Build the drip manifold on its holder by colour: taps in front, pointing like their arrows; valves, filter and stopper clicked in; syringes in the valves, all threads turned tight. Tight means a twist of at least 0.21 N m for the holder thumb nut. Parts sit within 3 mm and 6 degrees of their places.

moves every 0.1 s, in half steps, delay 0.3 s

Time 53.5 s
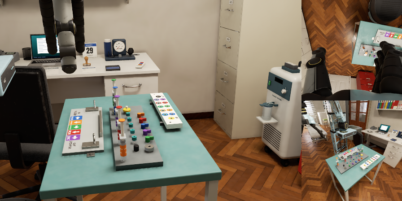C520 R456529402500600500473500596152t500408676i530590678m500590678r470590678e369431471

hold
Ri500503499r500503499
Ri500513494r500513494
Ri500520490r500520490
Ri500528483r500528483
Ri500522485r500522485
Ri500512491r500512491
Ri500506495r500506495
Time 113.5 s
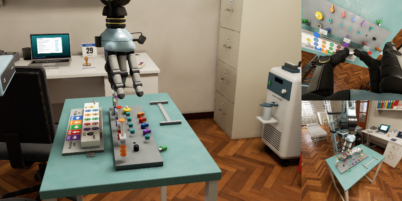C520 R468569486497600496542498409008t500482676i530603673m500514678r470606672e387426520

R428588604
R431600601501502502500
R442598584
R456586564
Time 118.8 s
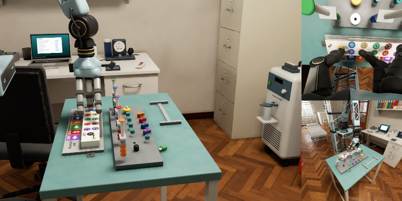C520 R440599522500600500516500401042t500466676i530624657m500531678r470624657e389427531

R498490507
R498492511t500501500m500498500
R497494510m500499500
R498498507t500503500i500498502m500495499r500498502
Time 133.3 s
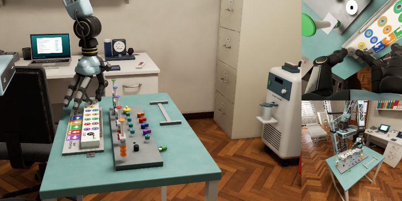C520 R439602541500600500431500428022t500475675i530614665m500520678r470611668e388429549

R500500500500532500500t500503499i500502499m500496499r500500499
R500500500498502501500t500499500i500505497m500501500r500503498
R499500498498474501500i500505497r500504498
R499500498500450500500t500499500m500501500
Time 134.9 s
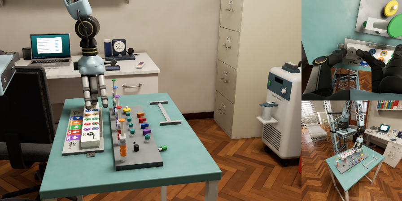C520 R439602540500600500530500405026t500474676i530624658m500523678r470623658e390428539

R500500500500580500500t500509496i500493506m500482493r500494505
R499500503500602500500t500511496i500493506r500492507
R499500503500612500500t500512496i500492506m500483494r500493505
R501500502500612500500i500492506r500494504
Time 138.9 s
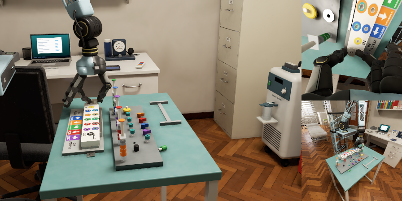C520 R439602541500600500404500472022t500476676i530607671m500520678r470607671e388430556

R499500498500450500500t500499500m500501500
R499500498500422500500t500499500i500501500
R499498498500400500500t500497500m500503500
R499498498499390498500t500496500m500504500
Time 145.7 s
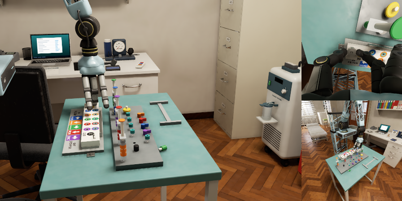C520 R439602540500600500527500404025t500474676i530621660m500522679r470622660e390428539

R500500500500610500500i500494505m500482493r500493505
R501500502501612502500i500494504r500493505
R500498500500612500500i500496503r500492506
R500498500500608500500i500496502r500492505
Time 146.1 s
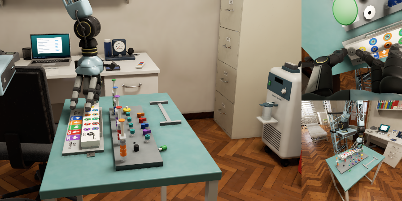C520 R439602540500600500466500406022t500476676i530615665m500521678r470617664e389429544

R500498500500590500500i500495503r500493504
R500500500500566500500
R500498500500536500500i500494504r500495503
Ri500494503r500494503
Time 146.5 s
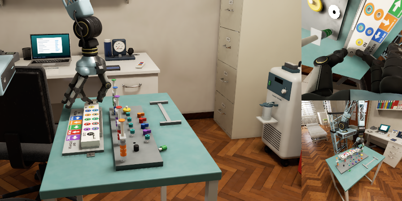C520 R439602541500600500409500460022t500476676i530609669m500521678r470607670e388430554

hold
hold
Ri500496502r500496502
hold
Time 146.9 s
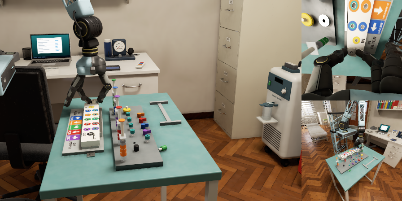C520 R439602541500600500402500482022t500476676i530602673m500521678r470601674e387431559

Ri500495502r500496501
R497498499
hold
hold
R499498498500498500500t500506498m500491497
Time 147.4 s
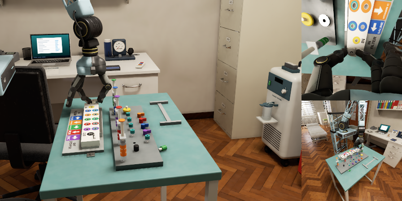C520 R439602541500600500402500481022t500476676i530596676m500521678r470595676e387431559

R499498498500490500500t500501500m500500501
R497496499500472500500t500499500m500501500
R497498499500452500500
R499500498500424500500t500500499m500501499e505492462
R499500498500400500500t500500499
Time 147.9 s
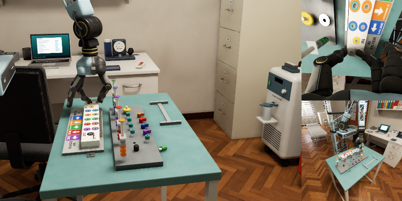C520 R439602541500600500403500476024t500475676i530595676m500522679r470594676e387431557

R499498498500390500500t500496500i500502499m500506500r500502499
R499498498500388500500t500495500i500515492r500513493
R500500500500388500500t500495500i500517491r500522488
R502500499500392500500t500502500i500526483m500498500r500527483
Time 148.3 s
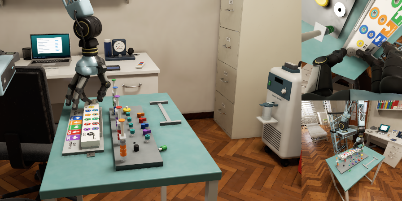C520 R439602540500600500427500432026t500473676i530595676m500523678r470594676e388430551

R502500499500408500500t500505500m500495500
R500498500500432500500e504496464
R499500498502466499500t500505500m500495500
R499500498502498499500t500505500m500495500r500501499
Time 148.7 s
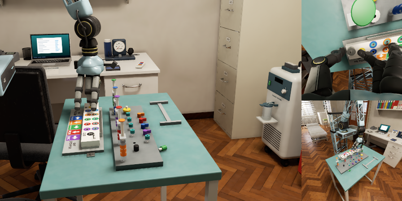C520 R439602540500600500500500400036t500469676i530614666m500527678r470615665e389428543

R500500500500528500500t500501500m500495500
R499500503500552500500m500499500
R498500501500580500500t500505498i500501499m500492497r500499500
R498500501500602500500t500510497i500497502m500486494r500496503
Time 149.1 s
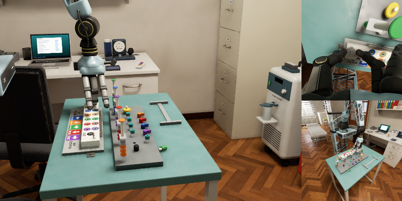C520 R439602540500600500527500404024t500474676i530623659m500522678r470624658e390428539

R501500502500610500500t500513496i500493506m500482493r500493506
R501500502500612500500t500512496i500491507r500493505
R503500501500612500500t500512496i500494505r500495504
R502500499500608500500i500495504r500495503
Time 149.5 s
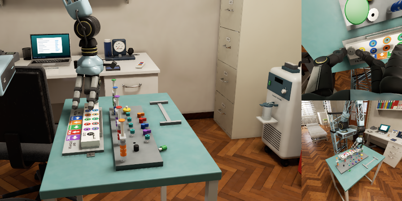C520 R439602540500600500476500403023t500475676i530621660m500521678r470619662e389428544

R502500499500590500500i500496503r500493504
R502500499500566500500t500509497i500498501m500487495r500497502
R501500497500532500500t500503499i500501499m500495499r500502499
R499500498500502500500t500499500i500503498m500501500r500505497
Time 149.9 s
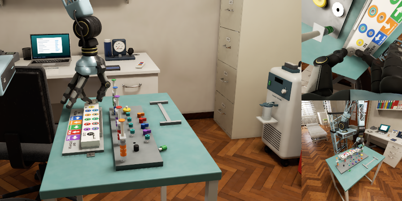C520 R439602541500600500412500452022t500475676i530612668m500520678r470611668e388430554

R499500496498474501500
R499500498498450501500t500499500
R499500498500422500500t500499500m500501500
R499500498500400500500t500497500m500503500
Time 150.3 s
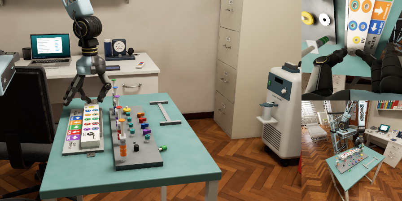C520 R439602541500600500402500479024t500474676i530607671m500521678r470610669e387431558

R499498498500390500500t500495500i500504497m500507500r500504497
R499498498500388500500i500507494m500505500r500508494
R501500497500388500500t500498500i500506495r500510492
R501500497500390500500t500503500i500510491m500498500r500509492e509494450
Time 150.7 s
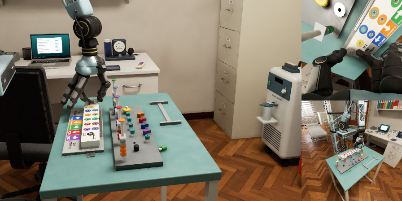C520 R439602540500600500426500432028t500472676i530612667m500523678r470612667e388430552

R500500500500408500500t500506500m500495500
R500498500500432500500i500509492
R500500500500466500500t500506500m500495500
R500500500502498499500t500506500m500495500
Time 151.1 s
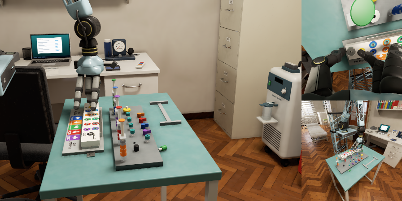C520 R439602540500600499500499400035t500469676i530616665m500527678r470621660e389428542

R500500500502528499500t500501500m500495500
R500500500500552500500t500503498i500504496m500495498
R500502500501580502500t500508497i500501499m500489496r500501499
R500500500501602502500t500513495i500497503m500483493r500497502
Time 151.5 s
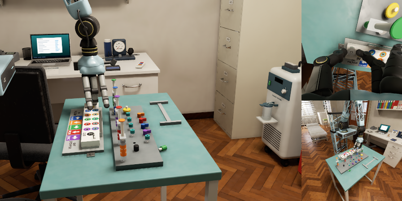C520 R439602540500600500530500405024t500475676i530620661m500522678r470620661e390428539

R500500500500612500500i500494505r500494505
R499500503500612500500t500513496i500493505m500484494r500494505
R501500502500612500500i500493505r500496503
R500500500500608500500i500495504r500496503
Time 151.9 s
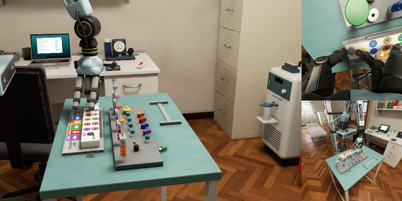C520 R439602540500600500466500406022t500475676i530618663m500520678r470616665e389429547

R500500500498590501500i500494504
R500500500498566501500i500496503
R500500500500536500500i500499501r500498501
hold
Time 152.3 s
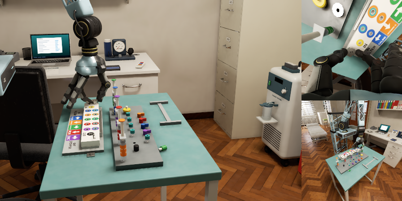C520 R439602541500600500409500460022t500475676i530611668m500520678r470610669e387431557

hold
Rr500497501
Rt500509497m500487496
R499500498500496500500t500503499m500496499r500500501
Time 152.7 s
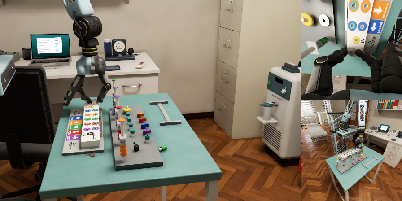C520 R439602541500600500402500482022t500476676i530607671m500521678r470607671e387431559

R499500498500490500500t500499500i500499500m500501500r500503499
R499500498500474500500
R499500498500452500500t500499500m500501500
R499500498500422500500i500500501e505492462
